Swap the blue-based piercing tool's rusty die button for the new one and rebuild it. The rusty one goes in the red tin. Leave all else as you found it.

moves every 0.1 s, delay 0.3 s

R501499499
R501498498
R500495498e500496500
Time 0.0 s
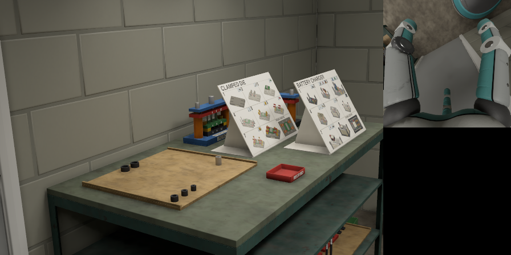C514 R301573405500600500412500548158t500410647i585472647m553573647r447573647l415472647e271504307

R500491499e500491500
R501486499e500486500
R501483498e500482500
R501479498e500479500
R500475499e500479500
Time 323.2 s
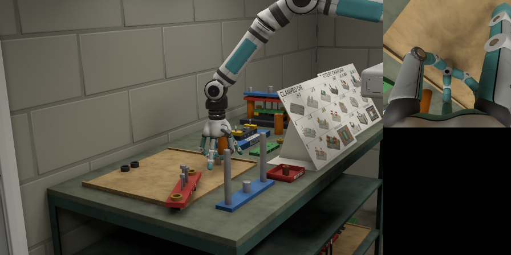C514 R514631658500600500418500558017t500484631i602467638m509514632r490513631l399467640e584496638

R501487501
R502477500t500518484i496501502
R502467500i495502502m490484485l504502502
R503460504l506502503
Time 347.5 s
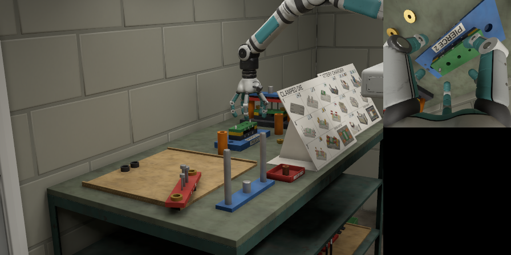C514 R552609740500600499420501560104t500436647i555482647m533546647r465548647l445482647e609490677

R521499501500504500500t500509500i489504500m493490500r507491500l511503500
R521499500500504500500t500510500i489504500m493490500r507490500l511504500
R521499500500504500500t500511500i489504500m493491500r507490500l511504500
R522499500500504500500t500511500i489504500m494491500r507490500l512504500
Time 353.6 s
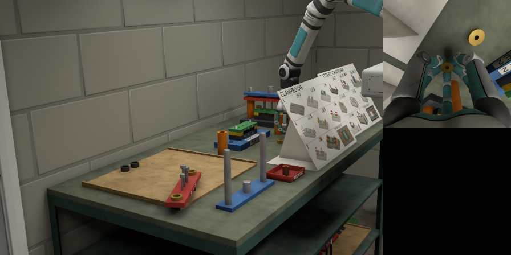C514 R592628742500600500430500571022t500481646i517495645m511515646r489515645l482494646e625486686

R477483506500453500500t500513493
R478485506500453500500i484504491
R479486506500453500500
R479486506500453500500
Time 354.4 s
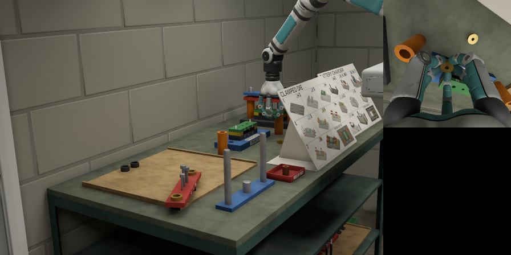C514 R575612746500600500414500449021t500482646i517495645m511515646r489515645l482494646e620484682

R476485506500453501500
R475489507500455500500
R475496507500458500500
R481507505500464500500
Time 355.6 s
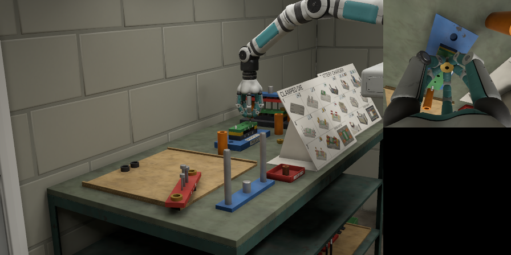C514 R553612752500600499544500410021t500481646i517495645m511515646r489515645l482494646e611501682

R501501498
R502503498
R502505498
R501506498
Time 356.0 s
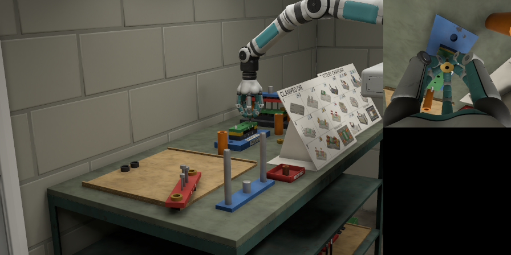C514 R553612752500600500544500410022t500481646i518494646m512515646r489515645l482494646e611501682

hold
Rt500510495i489503494m489487491r506490494l514506491
Rt500511494i487503493m488486489r507489493l516507490
Rt500513493i485504492m487484488r508487492l518508489
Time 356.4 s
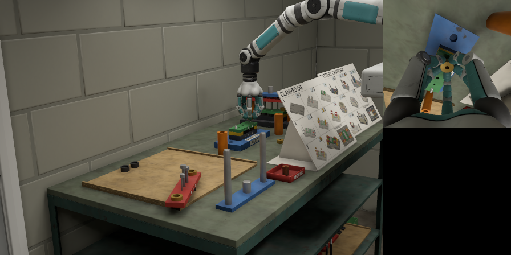C514 R553614752500600500544500410022t500481646i518494646m512515646r489515645l482494646e610502682

Rt500514492i484504491m486483487r509487491l519508488
R501502499
R501504499
hold
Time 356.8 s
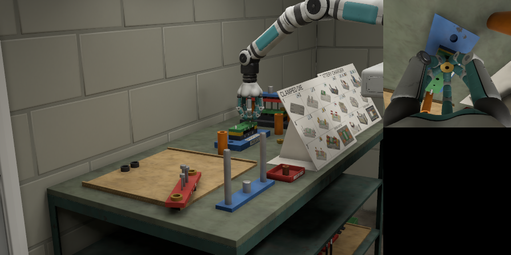C514 R553615752500600500544500410022t500481646i518494646m512515646r489515645l482494646e610502682

hold
R501501498499502500500
R501501498499503500500
R501501498500504500500
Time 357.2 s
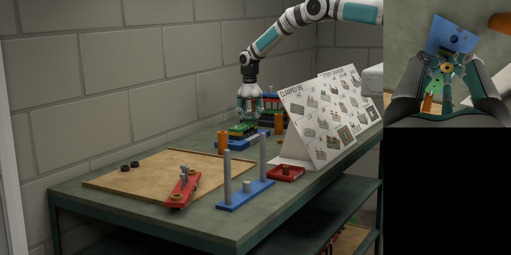C514 R553615752500600500544500410021t500481646i517494645m512515646r490515645l482494646e610503683

R501501498500506500500
R501501498500510500500
R501501498500516500500
R501501498500531500500
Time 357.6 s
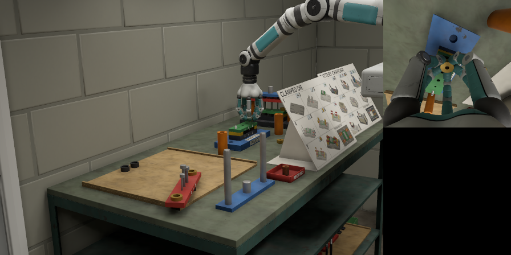C514 R553615752500600500540500408021t500481646i517494645m512515646r490515645l482494646e610504683

R501501498499546500500
R501501498499553501500
R501501498500554501500
R501501498500553500500
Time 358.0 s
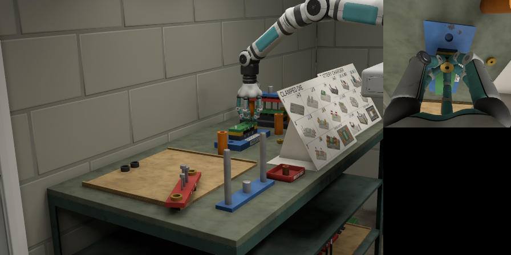C514 R553615752500600500505500400021t500481646i517494645m512515646r490515645l482494646e610503683

R501501498499552500500
R501501498499552500500
R501501498500552500500
R501501498500551500500
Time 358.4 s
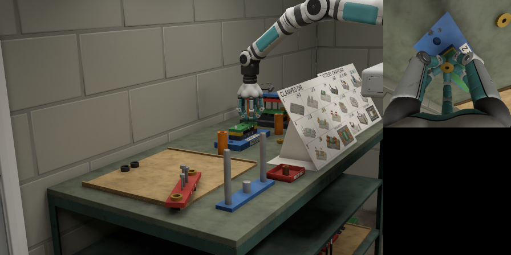C514 R553616752499600500432500426021t500481646i517494645m512515646r490515645l482494646e610503683

R501501498500551501500
R501501498500552501500
R501501498500552500500
R501501498499551500500
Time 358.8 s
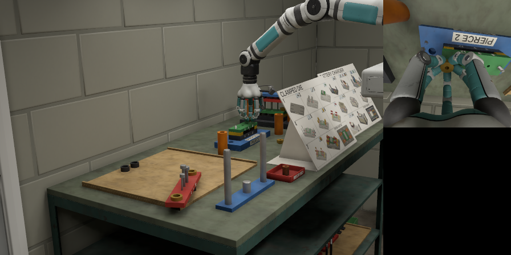C514 R553616752500600501400500494021t500482646i517494645m512515646r489515645l482494646e610503682

R501501498499551501500
R501501498500552501500
R501501498500552500500
R501501498500551500500
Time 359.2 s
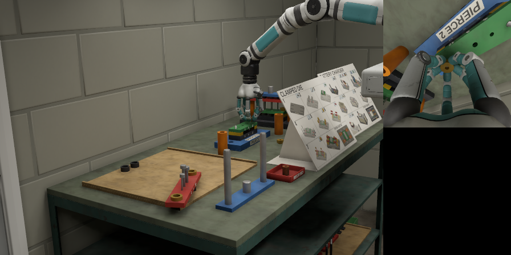C514 R553616752500600501424499565021t500482645i517495645m512515646r489515645l482494646e610503682

R501501498500551500500
R501501498500552500500i485504492m485484487r508486492
R501501498499553501500
R501501498499554501500
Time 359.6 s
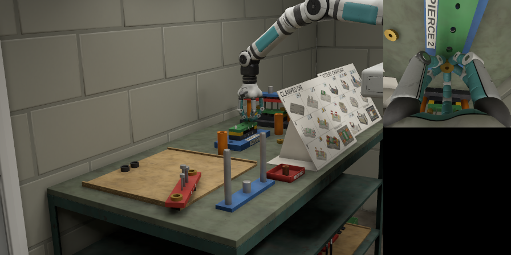C514 R553616752500600501490499599021t500482645i517495645m512515646r489516645l482495646e610503682

R502501498500554500500
R502501498500554500500
R502501498500554500500
R502501498499554500500
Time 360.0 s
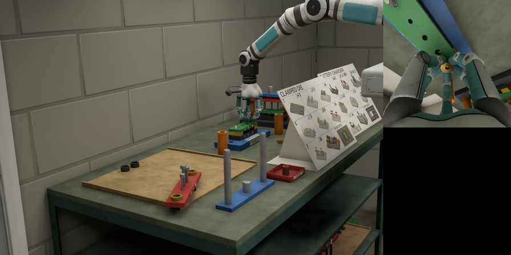C514 R553616752500600501564499577022t500482645i517495645m511516646r489515645l482495646e610503682

R502501498499554500500
R502501498500554500500
R502501498500554500500
R501501498500546500500
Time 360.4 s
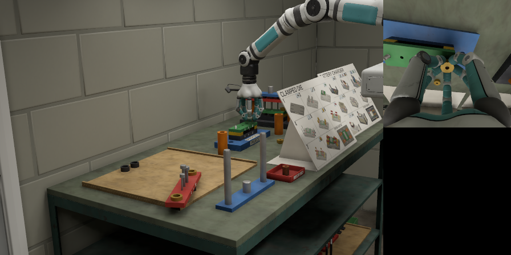C514 R553616752500600500600500508021t500482645i517495645m511516646r489515645l482494645e610504683

R501501498500526500500
hold
hold
R501499499
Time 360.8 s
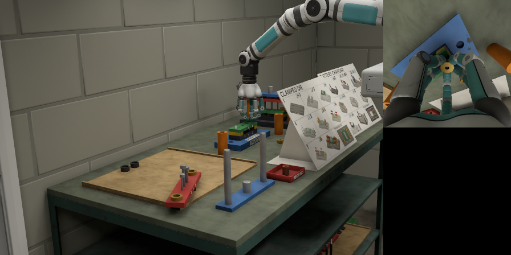C514 R553616752500600500581500441021t500482645i517495645m511516646r489515645l482494645e610504683

hold
hold
Rt501513493i485503492m485483486l518509488
R501499499
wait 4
R501500498500498500500t500507496i491502496m492490493r505492496l511505494
R501501497500496500500t500501500i499500500m499499500r501499500l501501500
R501501497500495500500t500499500i501500500m500501500r500501500l499500500
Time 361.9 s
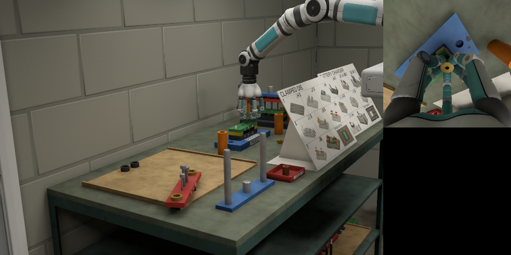C514 R553616752501600500579500439021t500482645i517495645m511516646r489515645l482494646e610504683

R501501498500495500500
R501501498500491500500t500500499i500500499m500501499r499501499l499501499
R501500499500483500500t500499499i500500499
R501499499500468500500t500496499i503498499m503503499r497504500l496499499
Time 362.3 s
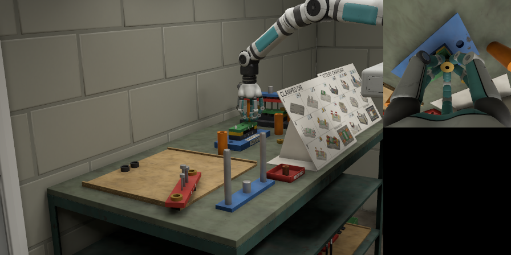C514 R553616752500600500583500444025t500480646i520494646m512517646r489516646l481493646e610504683

R501498499500455500500t500496500m503503500r498503500l496499500
R501498499500448500500m502502500
R501498499500447500500m501501501r499501501
R501498500500447500500t500499501i502499501m501501501r499502501l498499501
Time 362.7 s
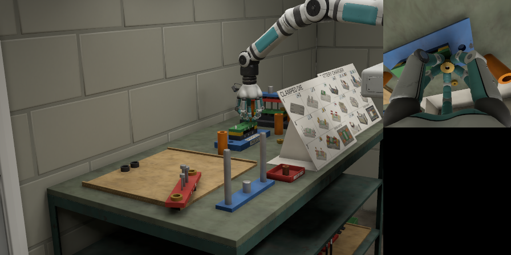C514 R553616752501600500597499477029t500477645i522494646m513519645r487518645l479493645e610504683

R501498500500447500500t500499501r498502501
R501498500500446500500t500499501
R501498499500446500500
R501498499500448500500t500499500m500501500
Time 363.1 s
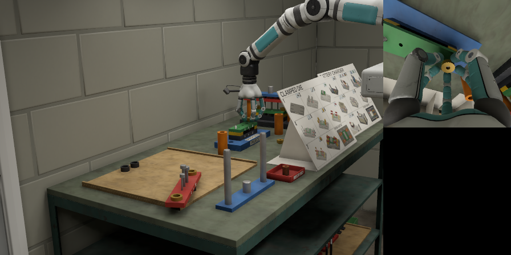C514 R553616752500600501584499554034t500475646i524492646m515521646r486520646l476493646e610503682

R501499499500449500500
R501499500500449500500
R501499500500449500500
R501499499501450500500
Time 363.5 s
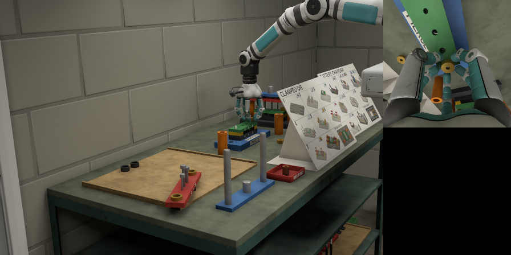C514 R553616752500600501520499598036t500474647i524492646m515521646r485521646l476492646e610503682

R501499499501450500500
R501498499500449500500
R501499500500449499500
R501499500500449499500
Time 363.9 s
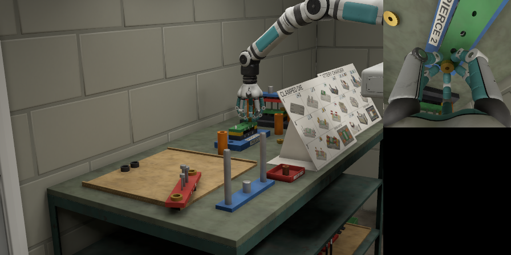C514 R553616752499600501447499585037t500473647i524492646m515521646r485521646l476492646e610502682

R501499499500449500500
R501499499500449500500
R501499499500450500500
R501499499500450500500
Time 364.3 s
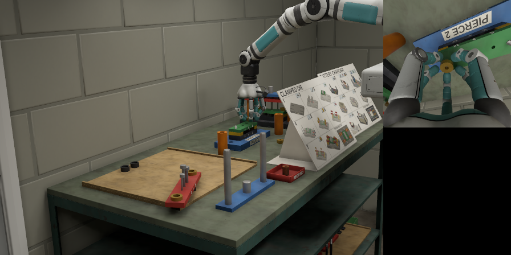C514 R553616752500600501403500524037t500473647i524492646m515521646r485521646l476492646e610503682

R501499500501449500500
R501499500501449500500
R501499499500449500500
R501499499500449500500
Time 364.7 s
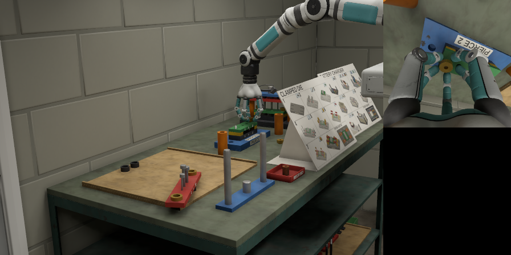C514 R553616752499600500413499450037t500473647i524492646m515521646r485521646l476492646e610503683

R501499499500448500500
R501499499500447500500
R501499499500447500500
R501498500501454500500
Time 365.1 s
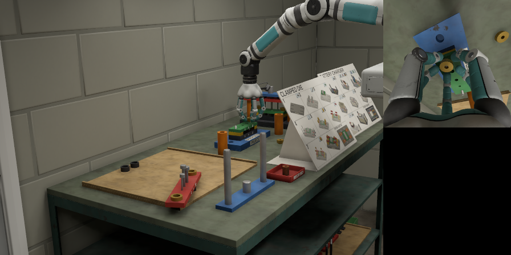C514 R553616752499600500473500404037t500473647i524492646m515521646r485521646l476492646e610503683

R501499500501473500500
R501499499
hold
hold
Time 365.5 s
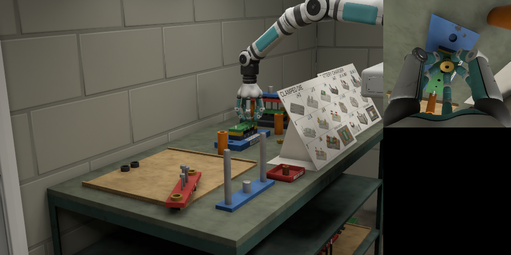C514 R553615752500600500542500409037t500473647i524492646m515521646r485521646l476492646e610503683

R501499500500502500500t500502500i499500500m499498500r501499500l501500500
R501499501500504500500t500505500i496501500m497496500r502497500l504501500
R501499501500505500500
R501499500500506500500t500505500i496501500m497496500r502497500l504501500
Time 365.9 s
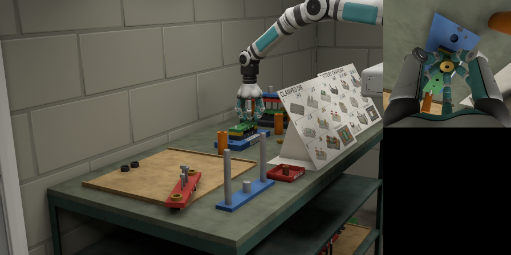C514 R553616752500600500545500410037t500474647i524492646m515521646r485521646l476492646e610503682

R501499500500509500500t500505500i496501500m497496500r502497500l504501500
R501499500500516500500i496501500r502497500l504501500
R501499499500532501500t500501500i500501500m499499499r501500500l501500500
R501499499500546501500t500508495i489504494m492489492r507491494l511504493
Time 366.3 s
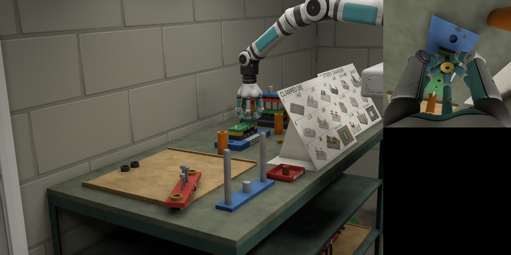C514 R553616752500600500537500407027t500479647i521493646m512517647r487518646l479493646e610504683

R501499499500551500500t500516490i478507486m484480484r513482486l522507485
R500499499500551500500t500521486i472509480m480475478r517476480l528509479
R500498499500551501500l527509481
R500497499500551501500m479477479r516478482
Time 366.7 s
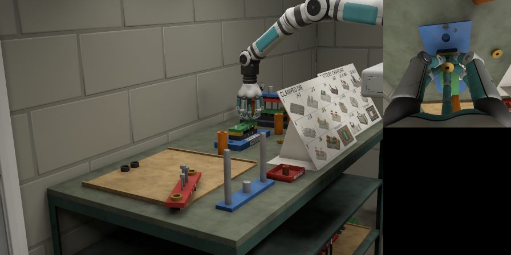C514 R553616752499600500484500401022t500482646i518494646m513515646r489516645l482494646e610503683

R500497499500551500500l526510482
R500497499500551500500
R500497499500551501500
R500498500500551501500
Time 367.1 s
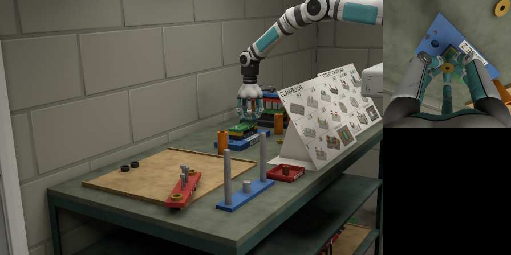C514 R553616752499600500420500440020t500483645i517495645m512514646r489515645l483494645e610503683

R500498500500551501500
R500497500500550500500
R500497500500550500500i473507481m478478479l526511481
R500498500501551501500
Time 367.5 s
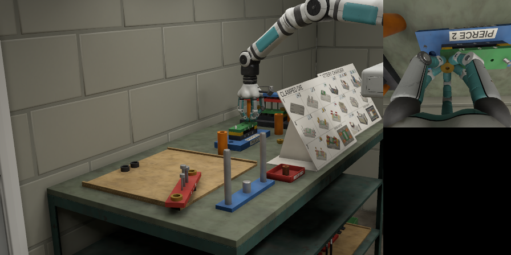C514 R553616752500600500401500512020t500483645i517495645m512514646r489515645l483494645e610503683

R500498500501551501500
R500497500500551501500
R500498500500551500500
R500498501500551500500
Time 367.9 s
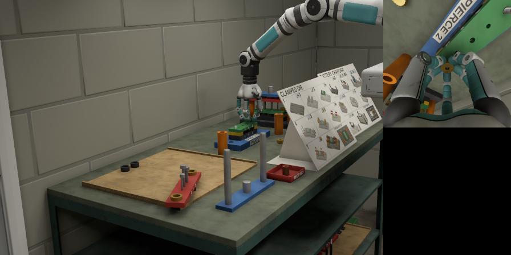C514 R553616752500600501437499577020t500483645i517495645m512514646r489515645l483494645e610503682

R500497501500551501500
R501498500500551501500
R501498500501551500500
R501498500500552500500i473506481m477479479
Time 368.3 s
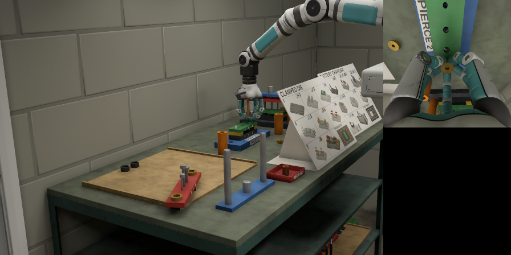C514 R553616752501600500508500600020t500483645i517495645m512514646r489515645l483494645e610504682

R501498500500553501500
R501498500500554500500
R501498500500554500500
R501498500500553500500l525512481
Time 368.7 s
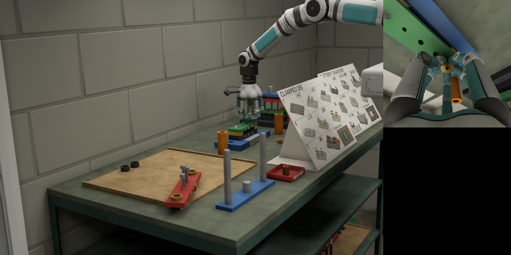C514 R553616752501600500576500565020t500483645i517495645m511515646r489515645l483494645e610504683

R502498500500553500500
R502498499500554500500
R501498499501549500500
R501498499501529500500
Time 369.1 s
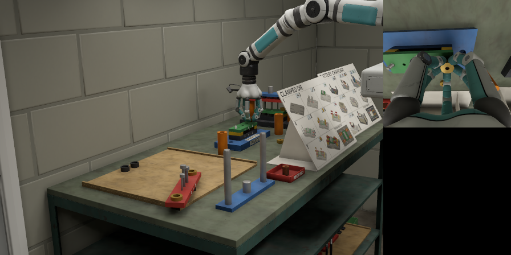C514 R553616752501600500600499490020t500483645i517495645m511515646r489515645l483494645e610505683

hold
Rt500517490i477504485m479482482r515482486l522511485
Rt500513493i481502489m481486487r512486490l517510489
hold
